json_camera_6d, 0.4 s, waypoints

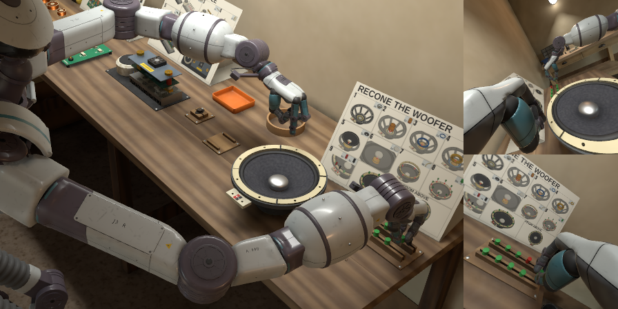R 431 208 1554, 2 77 64, 78 -41 47, 2, tips 22 48 153, 33 67 154, 9 74 154. L 177 -75 1775, 18 92 35, -78 -9 62, 0, tips 29 -55 100, 26 -60 154, 8 -55 93. Base. Camera 1172, 3 -80 -60
{"right": {"position": [0.431, 0.208, 1.554], "rotation": [-0.624, -0.488, 0.611, 0.781, -0.411, 0.470], "gripper": 0.002, "thumb": [0.022, 0.048, 0.153], "index": [0.033, 0.067, 0.154], "middle": [0.009, 0.074, 0.154]}, "left": {"position": [0.177, -0.075, 1.775], "rotation": [-0.596, 0.384, -0.705, -0.783, -0.086, 0.616], "gripper": 0.000, "thumb": [0.029, -0.055, 0.100], "index": [0.026, -0.060, 0.154], "middle": [0.008, -0.055, 0.093]}, "base": [0.000, 0.000, 0.000]}

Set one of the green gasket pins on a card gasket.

{"right": {"position": [0.419, 0.134, 1.512], "rotation": [-0.643, -0.479, 0.597, 0.765, -0.423, 0.485], "gripper": 0.000, "thumb": [0.022, 0.055, 0.150], "index": [0.033, 0.066, 0.154], "middle": [0.009, 0.070, 0.153]}, "left": {"position": [0.177, -0.075, 1.775], "rotation": [-0.596, 0.384, -0.705, -0.783, -0.086, 0.615], "gripper": 0.000, "thumb": [0.030, -0.055, 0.100], "index": [0.025, -0.059, 0.153], "middle": [0.008, -0.054, 0.093]}, "base": [0.000, 0.000, 0.000]}
